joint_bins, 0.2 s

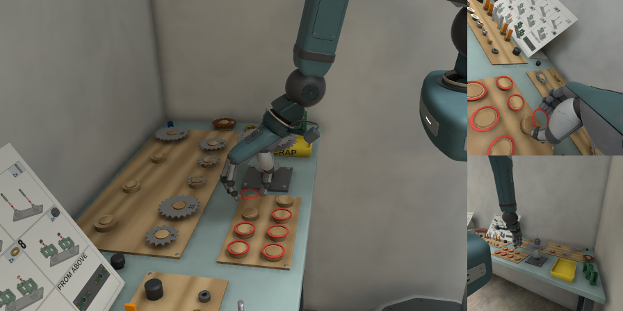R joints -20 35 132 -25 0, 488 169 60, 2 1 -100, 94 33 2, 36, tips 15 20 124, 24 71 125, 6 72 126. Torso joints 630. Base. Camera 317 952 533, 22 -87 -44, -97 -22 -5

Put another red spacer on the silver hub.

134 99 136 148 127 58 128 125 128 128 129 128 128 129 128 128 128 128 128
